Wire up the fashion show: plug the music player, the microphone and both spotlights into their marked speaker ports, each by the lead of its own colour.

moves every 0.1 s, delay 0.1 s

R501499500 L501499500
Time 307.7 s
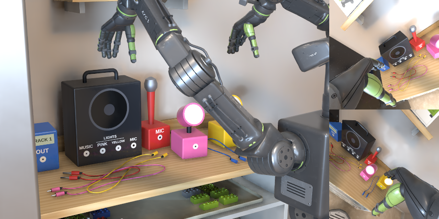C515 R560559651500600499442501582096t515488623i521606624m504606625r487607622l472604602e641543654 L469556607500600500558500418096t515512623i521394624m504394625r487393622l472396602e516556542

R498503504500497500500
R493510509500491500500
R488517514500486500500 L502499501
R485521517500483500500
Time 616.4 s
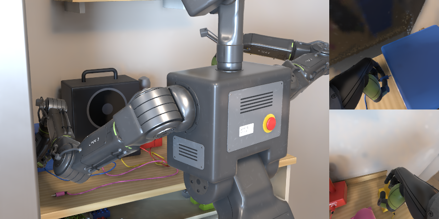C515 R539591707462590521526488596012t517527607i517567608m506543574r490540566l479539559e625565655 L398651638519585549580458542000t518465606i519445608m507455562r490457555l478458551e440619557

L500499500t503480488i505519487
L499499501t503477485i505521484
L497499503t504475483i506523482
L497499505501500501500t504473480i506525479
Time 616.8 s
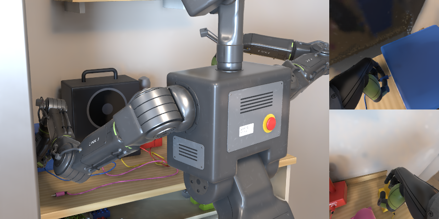C515 R539591707462590521526488596012t517527607i517567608m506543574r490540566l479539559e625565655 L398651638519585549580458542000t518465606i519445608m507455562r490457555l478458551e440619558

L497499505t505472479i507526478
L497499505
L497499505501500500500
L497499506
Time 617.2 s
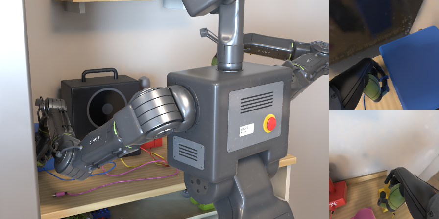C515 R539591707462590521526488596012t517527607i517567608m506543574r490540566l479539559e625565655 L397651640518585549581458542000t518464606i519445608m507455562r490457555l478458551e440618559

L497499506502499501500
L497498505
L497498504
L497499505501500500500
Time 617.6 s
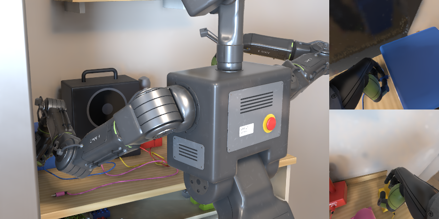C515 R539592707462590521526488596012t517527607i517567608m506543574r490540566l479539559e625565655 L396651643517584551581458542000t518464606i519444608m507455562r490457555l478458551e440617561

L497499505
L497498504501500501500
L497498505
L497498506
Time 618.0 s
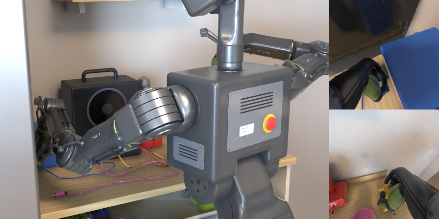C515 R539591707462590521526488596012t517527607i517567608m506543574r490540566l479539559e625565655 L394651645517584552581458542000t518464606i519444608m507455562r490457555l478458551e440616563

L497498506
L497498505
L497498504
L498498504
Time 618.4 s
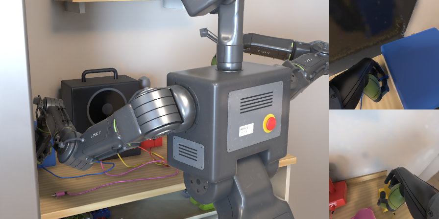C515 R539592707462590521526488596012t517527607i517567608m506543574r490540566l479539559e625565655 L393652647516584552581458542000t518464606i519444608m507455562r490457555l478458551e441613565

L498498504
L497498505
L497498505
L500499499
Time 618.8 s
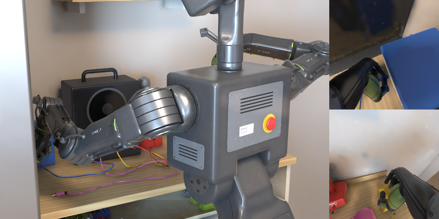C515 R539591706462590521526488596012t517527607i517567608m506543574r490540566l479539559e625565655 L392652649517584552581458542000t517464606i519444608m507455562r490457555l478458551e441611567

hold
L499499497
hold
hold
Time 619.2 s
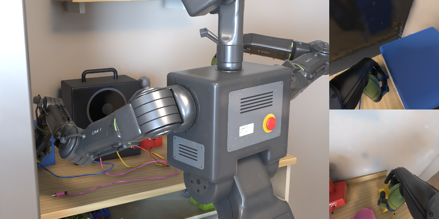C515 R539592707462590521526488596012t517527607i517567608m506543574r490540566l479539559e625565655 L392652649516584552581458541000t518464606i519445608m507455562r490457555l478458551e441611567

hold
L499498500503497500500
L499498501505495501500t504476482i506524481
L498497503503494502500t504477483i506523482
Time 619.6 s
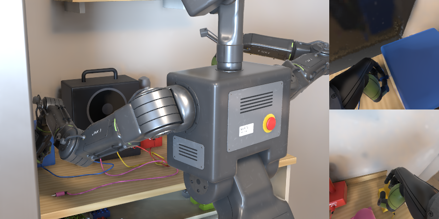C515 R539591707462590521526488596012t517527607i517567608m506543574r490540566l479539559e625565655 L392652650515583554580458543000t518464606i519445608m507455562r490457555l478458551e441612567

L496497505501494501500t504474481i506525480
L495496507500495500500t506472478i507527477
L495496508499495499500
L494497509
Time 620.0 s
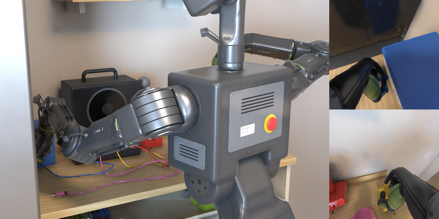C515 R539591706461590521526488596012t517527607i517567608m506543574r490540566l479539559e625565655 L392651651510582556577458549000t516464606i519445608m507455562r490457555l478458551e443611569

L494497508500498500500t506472478
hold
L494497506
L495498502502502501500
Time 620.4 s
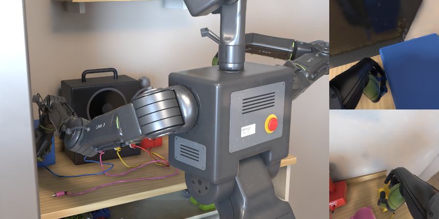C515 R540591706461590522526488596012t517527607i517567608m506543574r490540566l479539559e625565655 L391651652509583555575458551000t513464606i518444609m507455562r490457555l478458551e444607573

L497499499503504501500
L499500495503506501500
L500500493503507501500
L501499494502505501500
